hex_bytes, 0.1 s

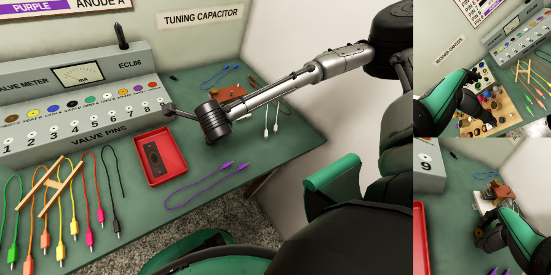R 46 436 314, -1 100 0, 31 0 95, 29, tips 15 25 124, 23 68 125, 7 69 125, -10 40 66, -21 39 60. L -454 191 -25, 0 100 0, 46 0 -89, 96, tips 15 12 123, 21 -106 124, 4 -106 125, -13 -107 122, -28 -104 102. Base. Head -28 47. Camera 1262, 6 81 58, 100 -7 0

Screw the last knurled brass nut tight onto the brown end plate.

8007FC81D800800800C668008268008007E68008007E6800800800800800800800800800800800800800000800800800800800800800800800800800800800800800800800800800800
